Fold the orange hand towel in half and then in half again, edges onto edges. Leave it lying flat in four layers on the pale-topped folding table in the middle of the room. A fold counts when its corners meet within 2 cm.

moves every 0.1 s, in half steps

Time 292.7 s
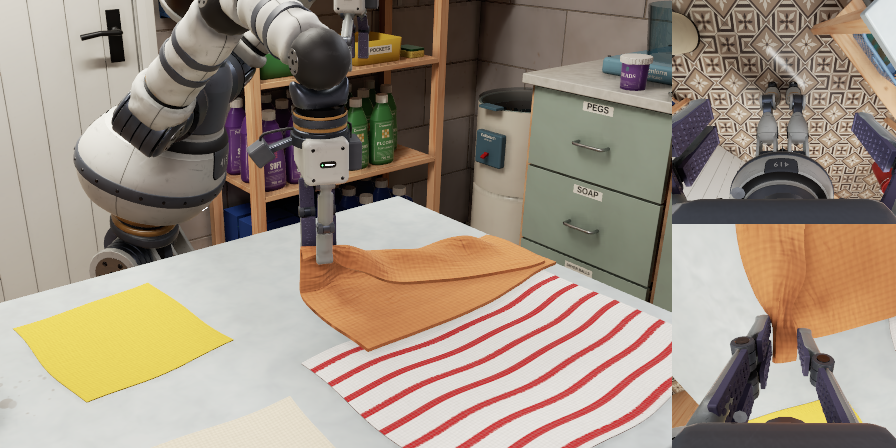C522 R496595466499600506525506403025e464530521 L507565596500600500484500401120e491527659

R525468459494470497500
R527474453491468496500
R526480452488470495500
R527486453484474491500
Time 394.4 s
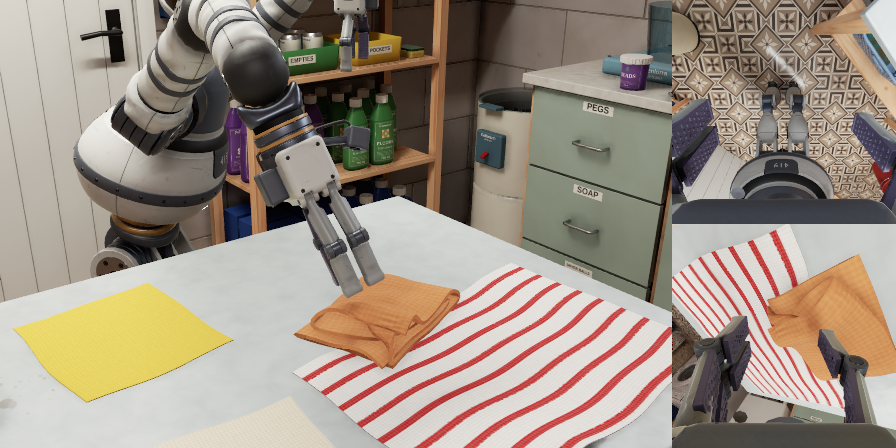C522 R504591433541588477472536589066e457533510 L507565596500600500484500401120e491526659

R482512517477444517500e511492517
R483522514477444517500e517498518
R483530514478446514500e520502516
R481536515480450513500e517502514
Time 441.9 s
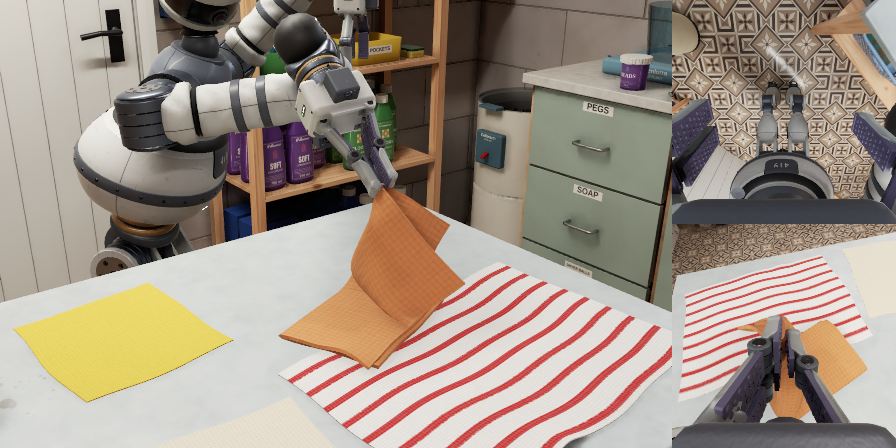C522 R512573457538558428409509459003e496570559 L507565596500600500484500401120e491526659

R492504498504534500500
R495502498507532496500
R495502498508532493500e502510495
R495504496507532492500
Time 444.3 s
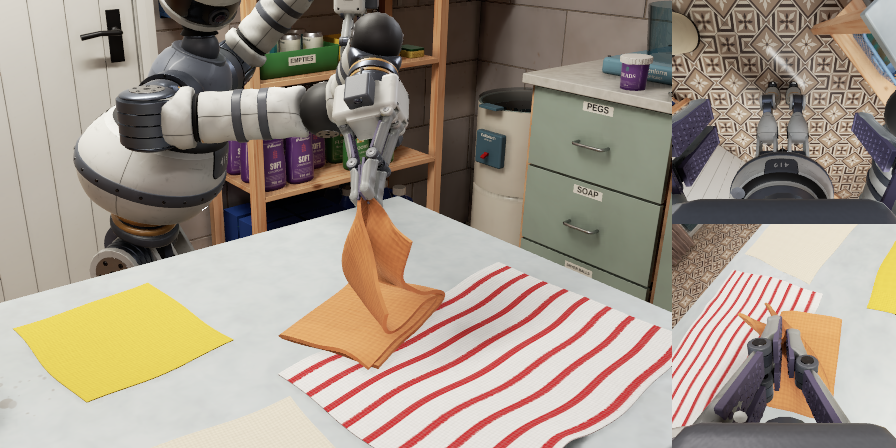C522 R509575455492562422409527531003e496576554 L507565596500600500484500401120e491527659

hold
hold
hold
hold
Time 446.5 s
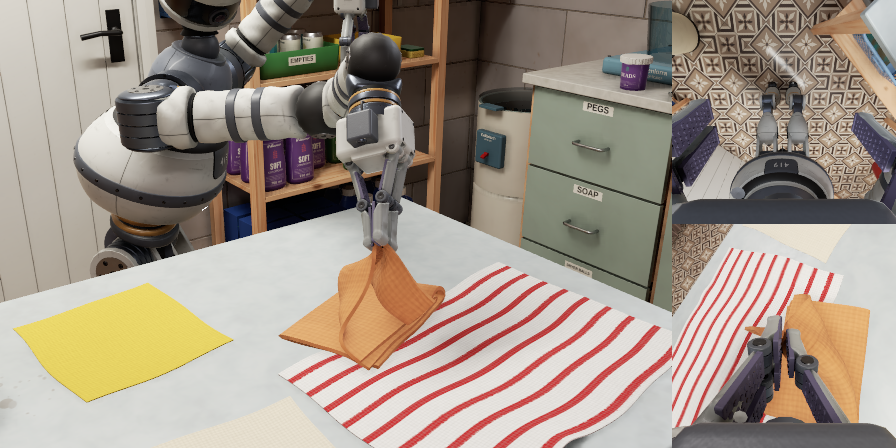C522 R512586445500572431411531533003e495573544 L507565596500600500484500401120e491526659

R490518485513500499500
R495510491509500500500
hold
hold
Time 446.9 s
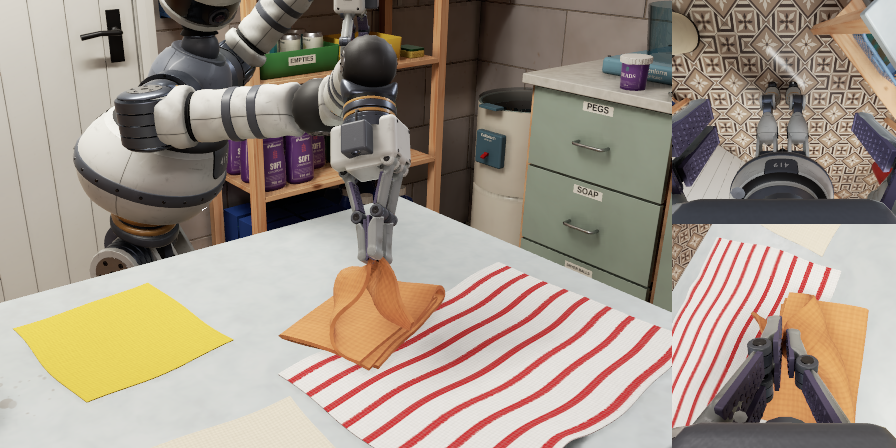C522 R511588443500577436411529535003e494571540 L507565596500600500484500401120e491527659

hold
R498486513493500499500
R496472525486500499500
R497464531481498499500e508518548
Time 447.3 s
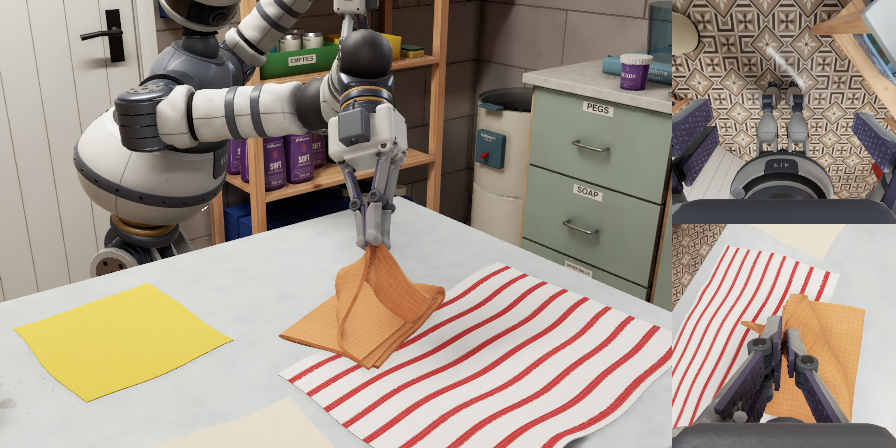C522 R510584447502572431411533532003e495572544 L507565596500600500484500401120e491527659

R496462530481496499500
R496466525485490501500
R496470523487482505500
R499476519489474506500
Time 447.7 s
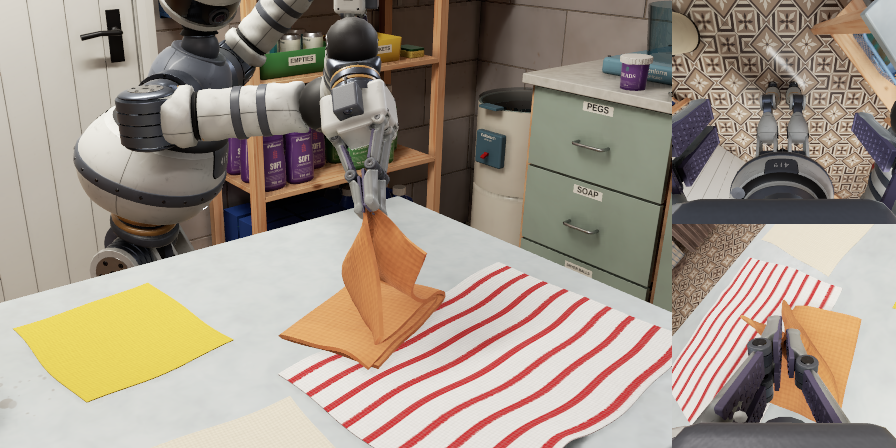C522 R510577452508564423408534518003e496574554 L507565596500600500484500401120e491526659

R499482514493468508500
R499486510494468510500e499494514
R499486510491468509500
R500486509491468509500
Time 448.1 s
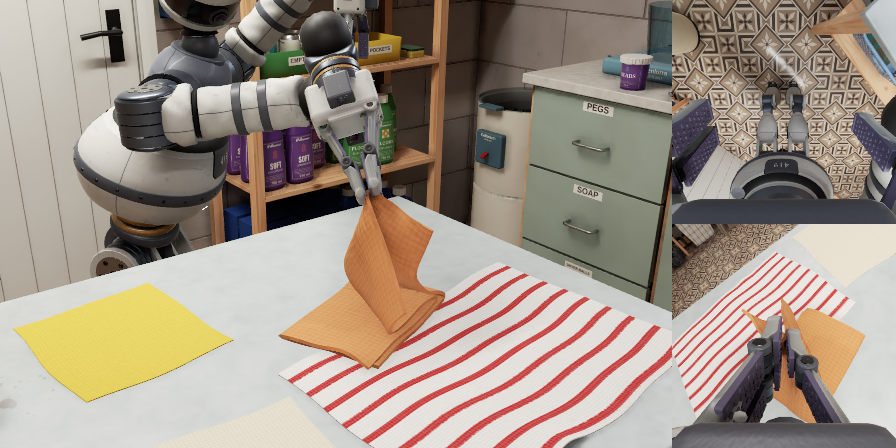C522 R510574455523560424404528494003e496572558 L507565596500600500484500401120e491526659

R499486510490468510500
R499486510487468509500
R499486510487468509500e499496503
R499486510487468509500
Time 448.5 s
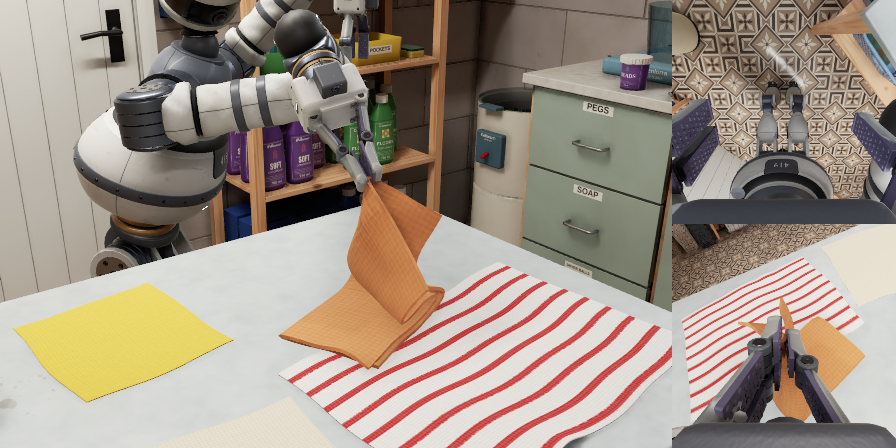C522 R509571457536556426407519469003e496570560 L507565596500600500484500401120e491526659

R500486509488468507500
R507488508489466501500
R513490502492466498500
R518494499495466496500e498484471
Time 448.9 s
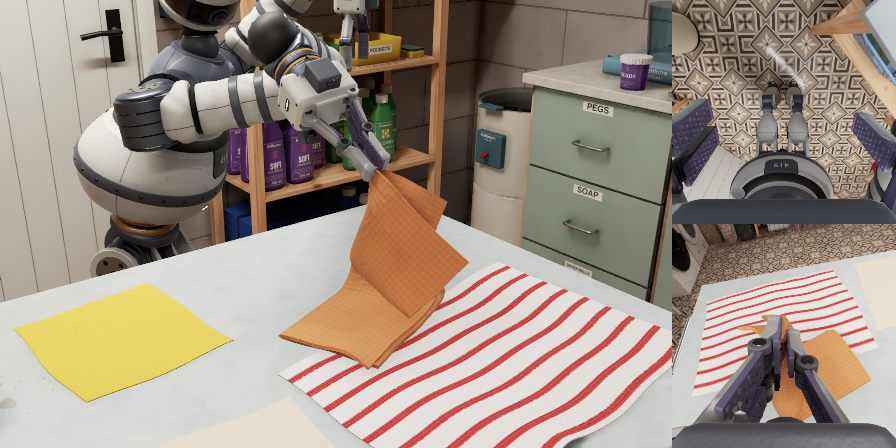C522 R511568458551551431416515448003e495566558 L507565596500600500484500401120e491526659

R521494497496468497500e498486467
R528500494499476498500e498490471
R531510490501484502500e499498478
R525518484504496503500e500506484
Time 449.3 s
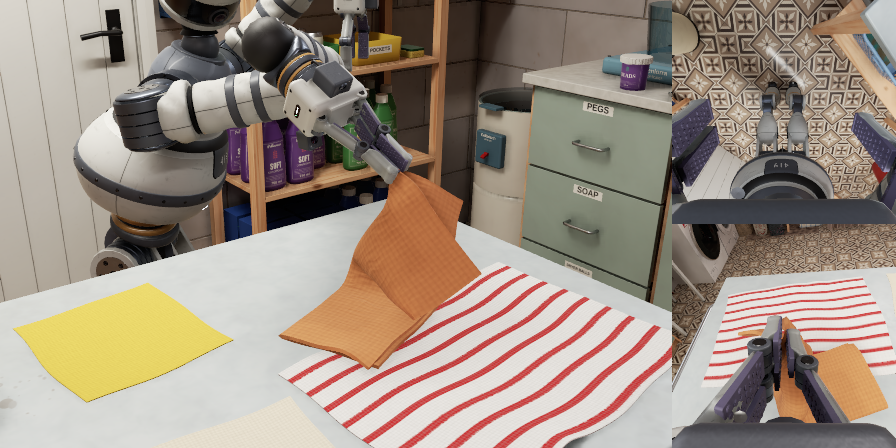C522 R517569456563551442427515434003e495564552 L507565596500600500484500401120e491526659

R515526482508508502500e501512490
R507520487511520503500
R503508494514528504500
R499500498514532504500
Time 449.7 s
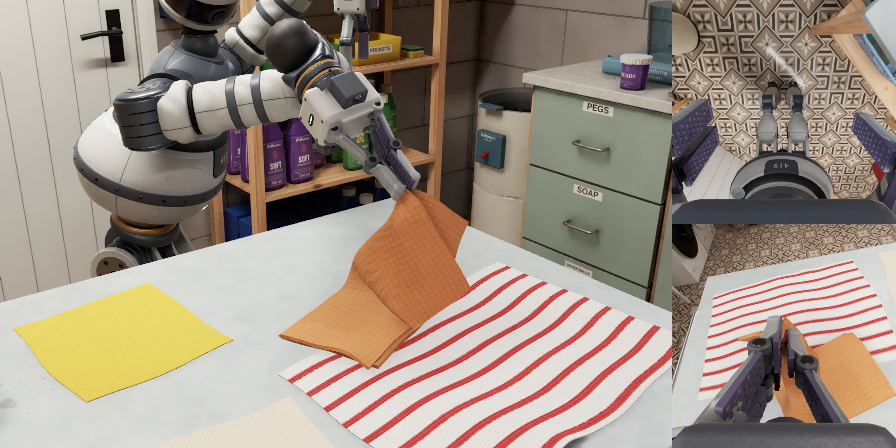C522 R519573454553558438417519448003e495566551 L507565596500600500484500401120e491526659

R499498498513534502500
R500498500510534501500
R500500500507534501500e503512505
R500500500507534501500
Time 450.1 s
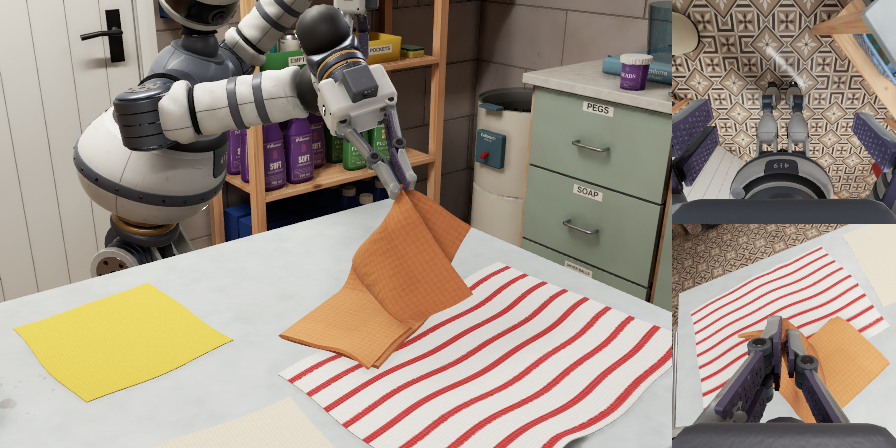C522 R518572454535563431406521472003e495566554 L507565596500600500484500401120e491526659

R502502499506536499500
R501500497504536498500
R501500497502534499500
R501500497499534498500
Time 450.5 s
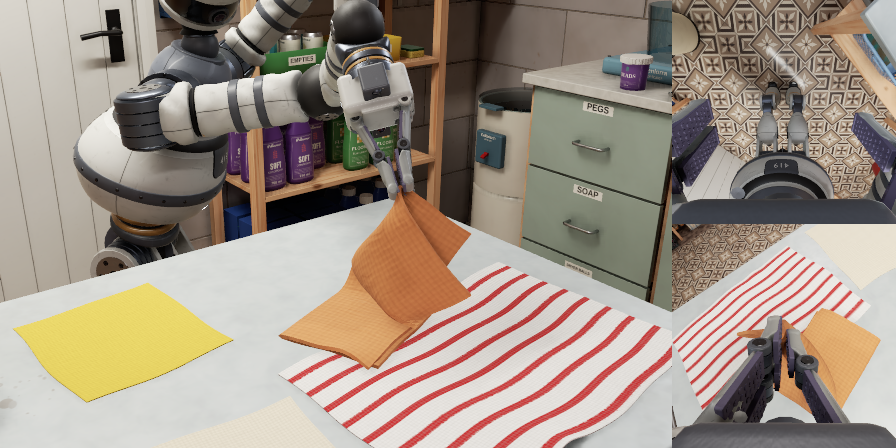C522 R519572453517565426403522497003e496568553 L507565596500600500484500401120e491526659

R502502499498534496500e503522489
R502504499495536496500
R499502498495536496500
R501500497494532497500
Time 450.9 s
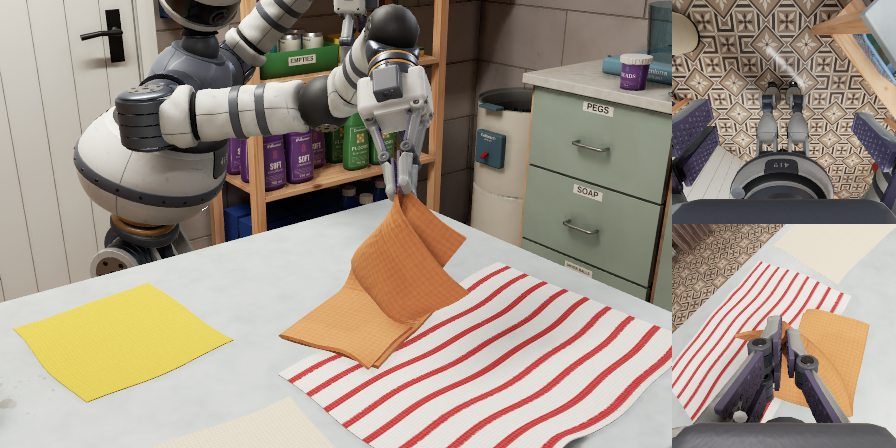C522 R519573453498562422406525522003e496572551 L507565596500600500484500401120e491526659

R501502497493530495500
R500504500494518497500
R500502500497506499500
hold
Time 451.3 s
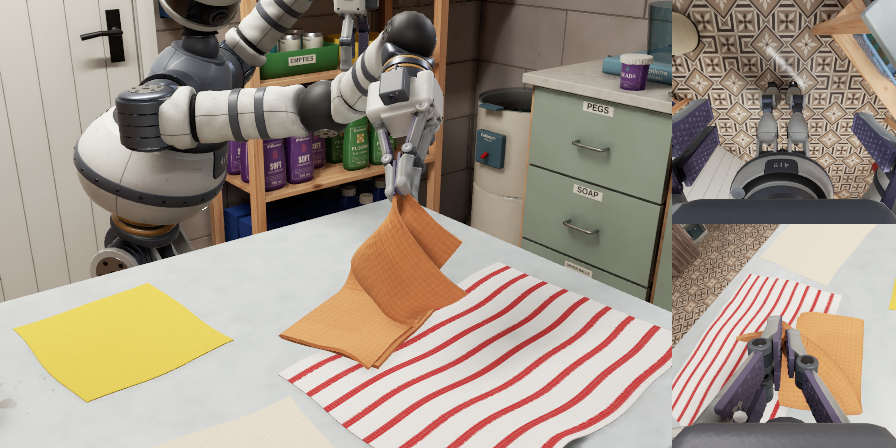C522 R519573453490559420409527531003e496574549 L507565596500600500484500401120e491526659

hold
hold
hold
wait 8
R493500495502506508500
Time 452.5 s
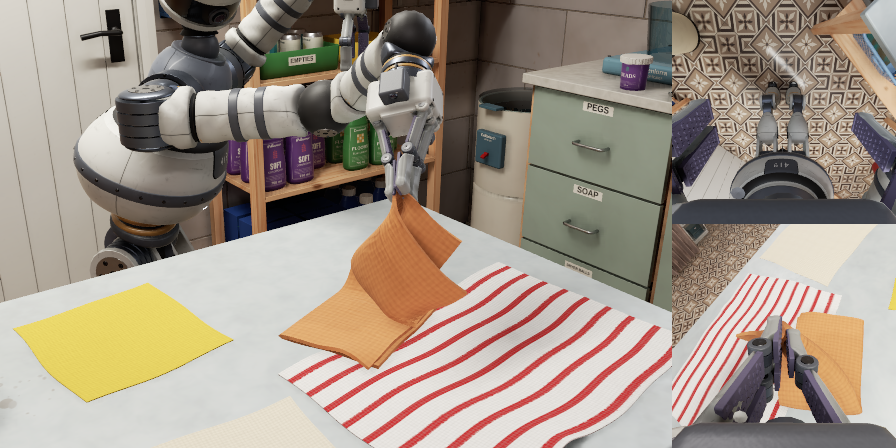C522 R519573453490559420409527531003e496574549 L507565596500600500484500401120e491526659

R483502489504510516500
R479504487506510519500
R479504487505510518500
R482502487503510519500e494486473
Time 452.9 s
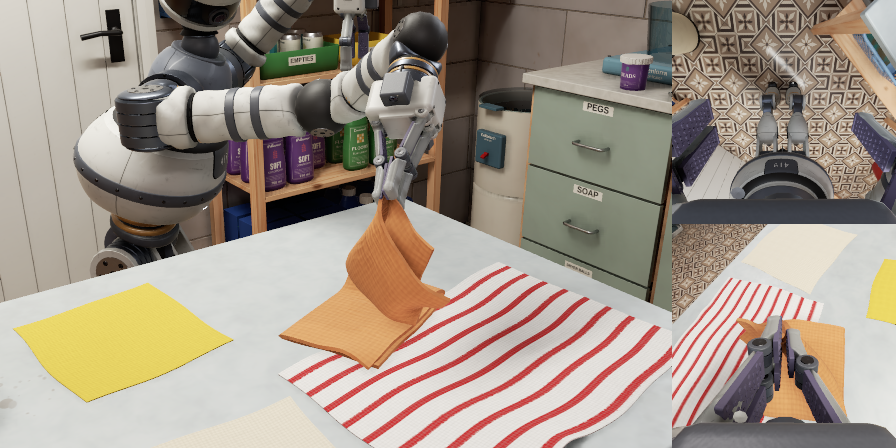C522 R515574451479560423409516537003e495572543 L507565596500600500484500401120e491526659

R483502489502508517500
R489502492503506510500
hold
R500500500501500502500
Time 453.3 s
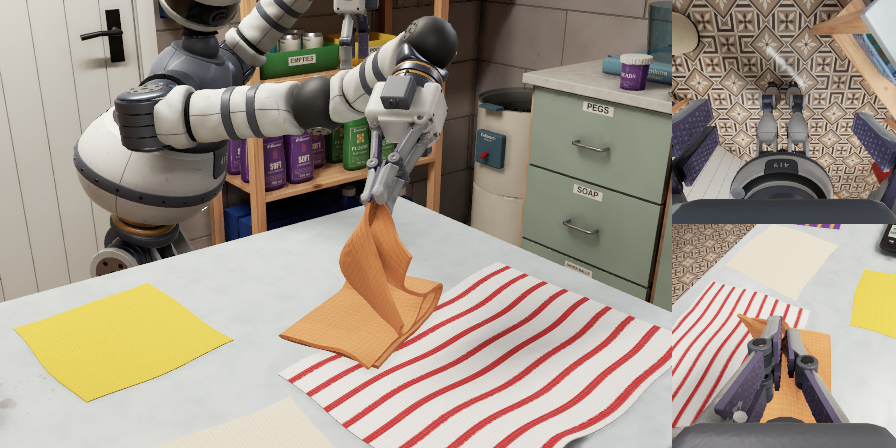C522 R512574449469559426410506543003e494571539 L507565596500600500484500401120e491526659

hold
hold
hold
hold
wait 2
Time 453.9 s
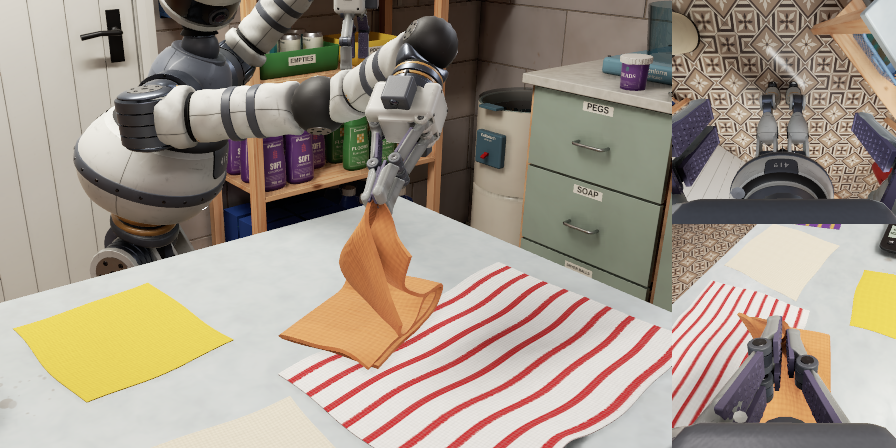C522 R512574449469559426410506542003e494571540 L507565596500600500484500401120e491526659

R495508496504498495500
R492518490506496490500
R492522489509496488500
R492524489509496488500
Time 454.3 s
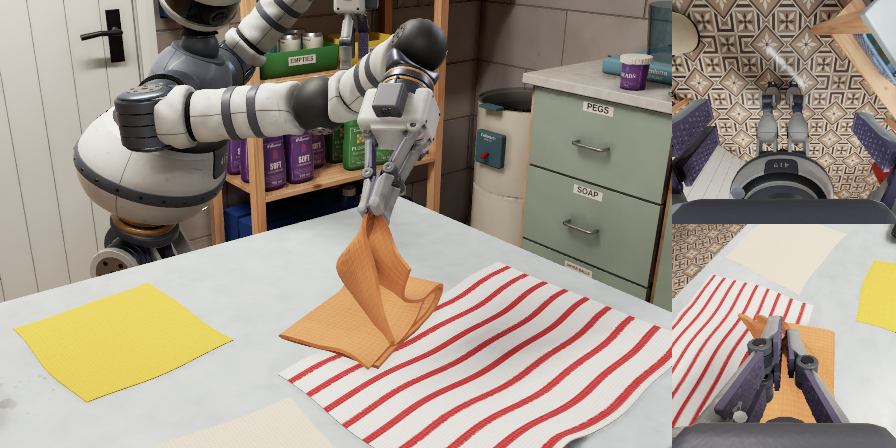C522 R511577447474564428409509541003e494571540 L507565596500600500484500401120e491526659

R492522489509496488500
R492524490509496488500
R493524492511496487500
R494524494509496488500
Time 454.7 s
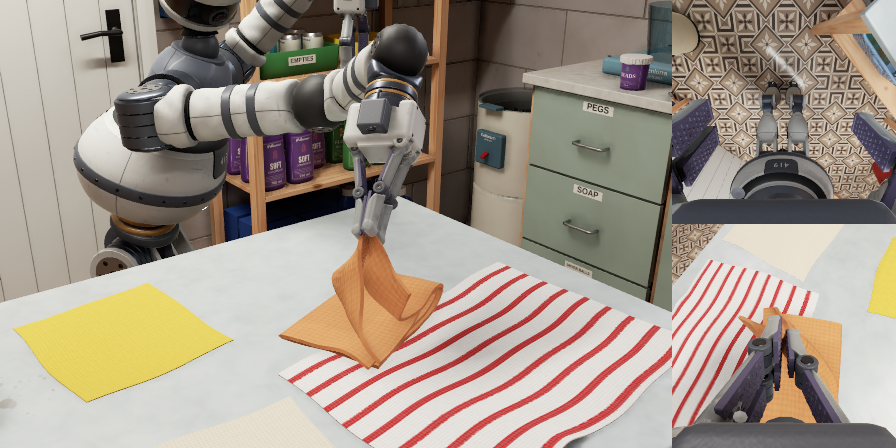C522 R509582445483571432409515539003e494570540 L507565596500600500484500401120e491526659

R494524494510496490500
R496522493510498490500
R497512495e498502492
R499504498501500497500
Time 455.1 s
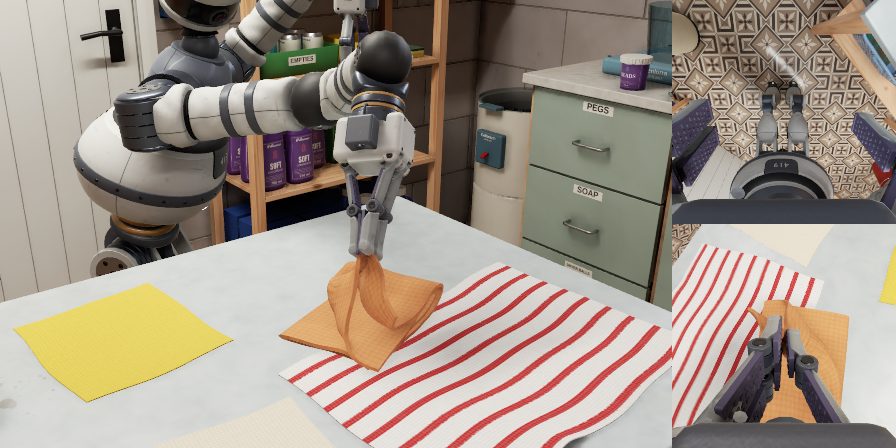C522 R509587444489576436410519538003e494569539 L507565596500600500484500401120e491526659

hold
hold
hold
R495510496505500497500
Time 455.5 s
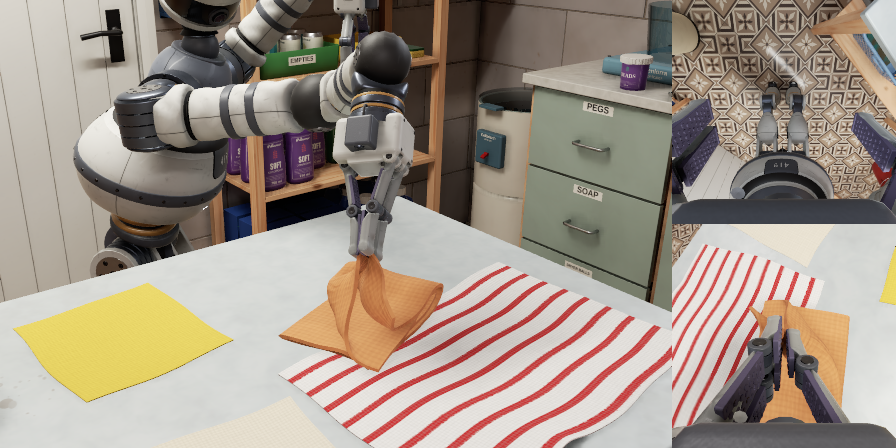C522 R509587444489576436410519538003e494570539 L507565596500600500484500401120e491526659

R491518491510500497500
R490522490511500499500
R491522491511500499500
R491522491510500497500
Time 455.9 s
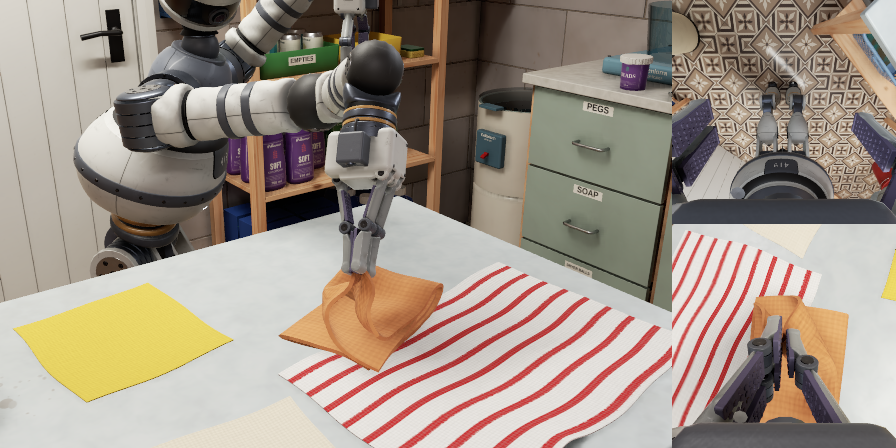C522 R506592442490582443410517540003e493569535 L507565596500600500484500401120e491526659

R491520491510500497500
R493512492
hold
hold
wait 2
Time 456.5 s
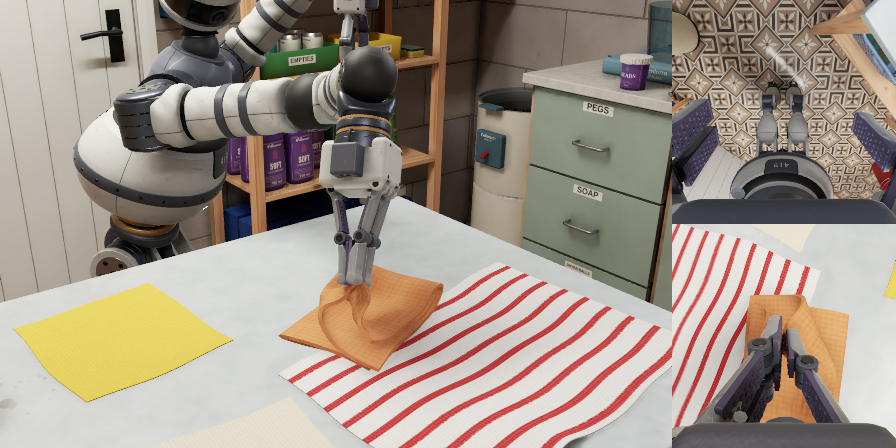C522 R505594440491583446410517540003e492568533 L507565596500600500484500401120e491526659

R495506496503500501500
R490512490505500502500
R486514487507500501500
R486514487508500502500
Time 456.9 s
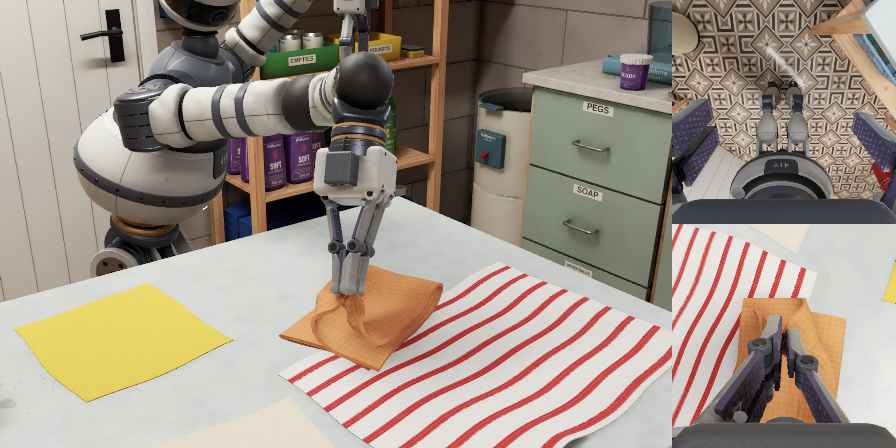C522 R503596438491586449410514541003e491568530 L507565596500600500484500401120e491526659

R484512491509502504500
R483510494509502504500
R489506497
hold
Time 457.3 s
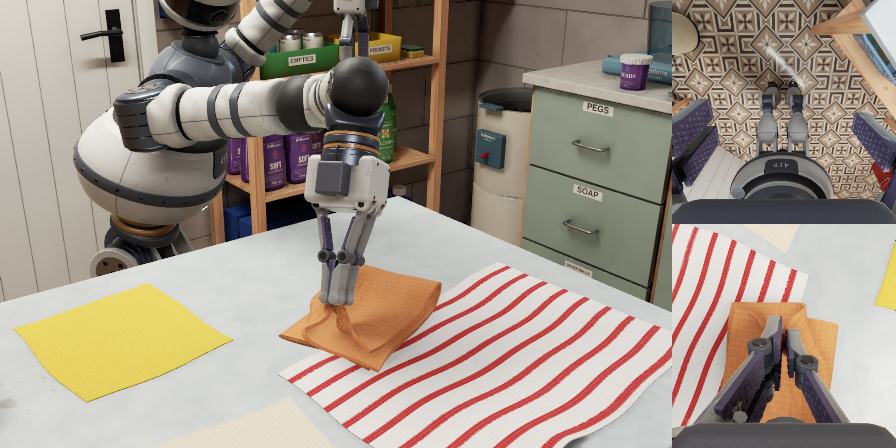C522 R500598437488588453410510542003e489567526 L507565596500600500484500401120e491526659

hold
hold
R506490506496500500500
R512478514491500500500e510506522
R518470520488500500500
